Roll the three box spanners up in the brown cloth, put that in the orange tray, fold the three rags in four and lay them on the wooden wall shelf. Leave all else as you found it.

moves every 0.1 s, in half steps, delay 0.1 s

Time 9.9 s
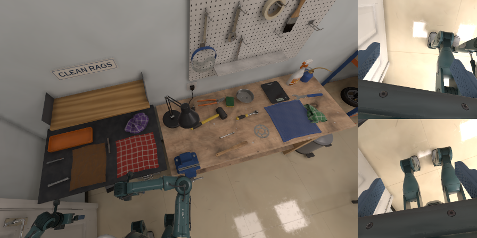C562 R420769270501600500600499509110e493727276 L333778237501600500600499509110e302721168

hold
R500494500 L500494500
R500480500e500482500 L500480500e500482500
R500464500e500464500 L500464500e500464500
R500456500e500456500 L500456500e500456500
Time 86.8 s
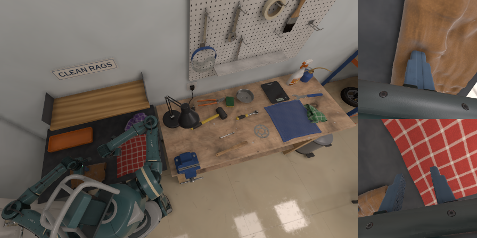C562 R381777335494597525600507499040e448722361 L323801311500600500524500403000e285731247

L498502508
L498502508
L498502508
L496502507
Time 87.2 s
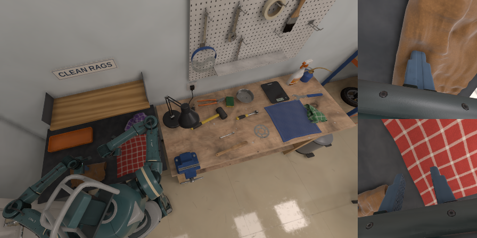C562 R381777335494597525600507499040e448722361 L323801313500600500524500403000e285732248

L496502507
L498502508
L499502506
L499502506
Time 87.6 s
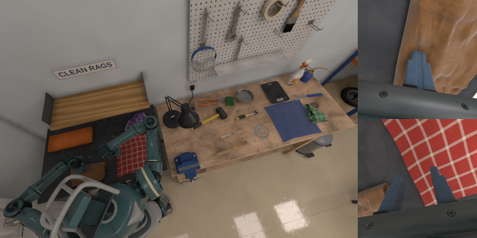C562 R381777335494597525600507499040e448722361 L322801314500600500524500403000e286732249

L498502508
L498504508
L498502508
L498502508
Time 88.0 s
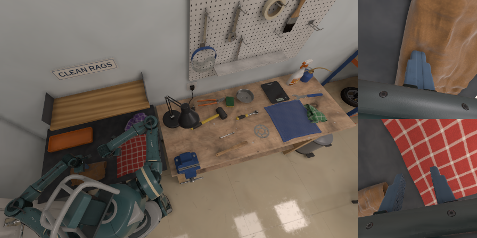C562 R381777335494597525600507499040e448722361 L322801316500600500524500403000e286732250

L498504510
L498502508
L496502507
L496504507
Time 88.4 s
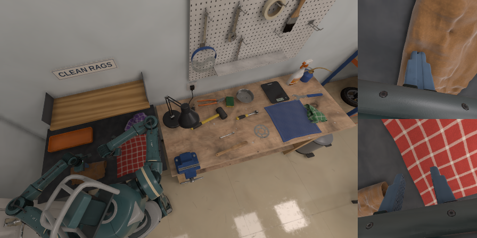C562 R381777335494597525600507499040e448722361 L321801317500600500524500403000e287732252

L498502508
L498502508500498500500
L498504508
L498504508
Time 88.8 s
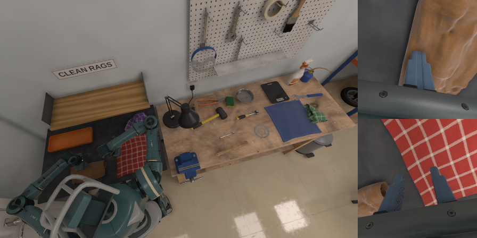C562 R381777335494597525600507499040e448722361 L321801319500600500524500403000e287732253

L498502508
L498502510
L498504510
L498504508
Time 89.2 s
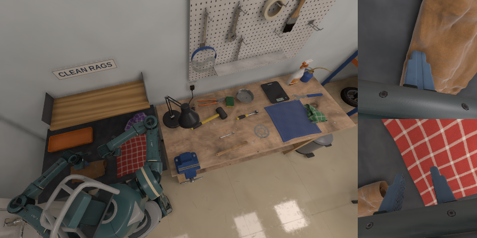C562 R381777335494597525600507499040e448722361 L321801321500600500525500403000e288732254

L499502506
hold
hold
hold
L500504502
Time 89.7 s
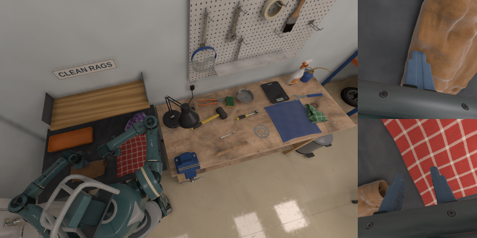C562 R381777335494597525600507499040e448722361 L320801321500600500524500403000e288733255

L499504506
L498502508
L498502508
L498504508
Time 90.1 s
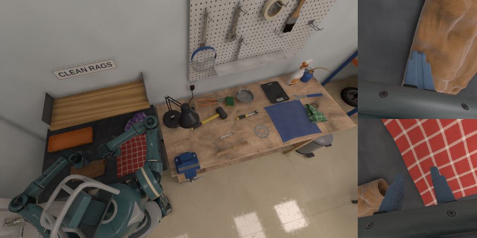C562 R381777335494597525600507499040e448722361 L320801323500600500524500403000e289733256

L498504508500502500500
L498502508
L498502508
L499502506
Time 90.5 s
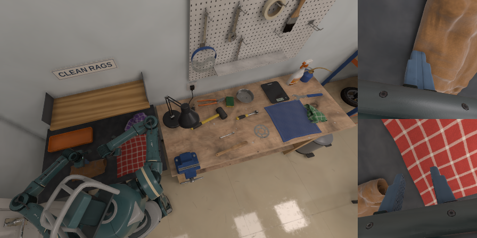C562 R381777335494597525600507499040e448722361 L320801324500600500524500403000e289733256

hold
hold
L500496502
L498490501
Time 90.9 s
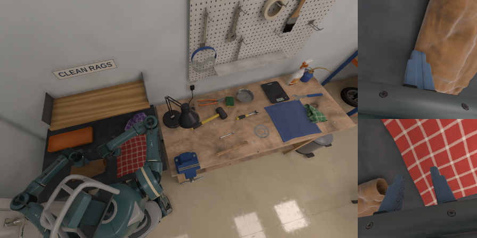C562 R381777335494597525600507499040e448722361 L320801325500600500524500403000e289733257

L498480501500500502500
L500472500500500502540
L503470497500500500540
L502474490500498500540
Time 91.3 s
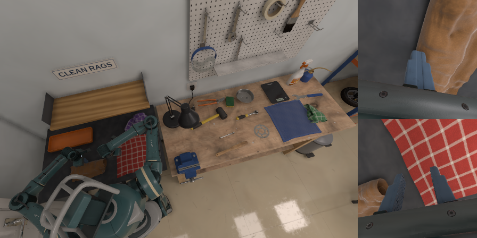C562 R381777335494597525600507499040e448722361 L320798325499600500523500403000e289731257

L505482481500498500540
L506490475500500500540
L506496477500500500540
L504498484500500500540
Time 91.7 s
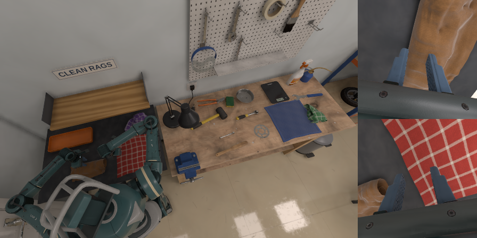C562 R381777335494597525600507499040e448722361 L320793321499600500524500403034e288729254

L501498494500500500535
hold
L500500500
hold
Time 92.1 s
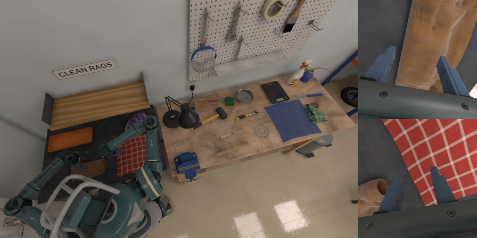C562 R381777335494597525600507499040e448722361 L321793319499600500524500403074e287729252

L500502500500500500510
L500504498
L501506494
L502510490
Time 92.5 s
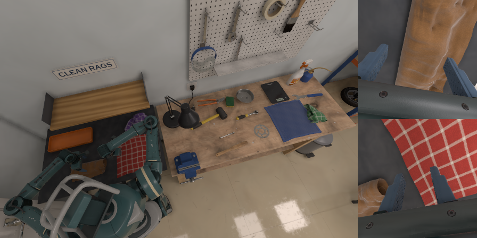C562 R381777335494597525600507499040e448722361 L321793319499600500524500403088e287729252

L503516488502502499500
L502522490
L501524494
L500526498
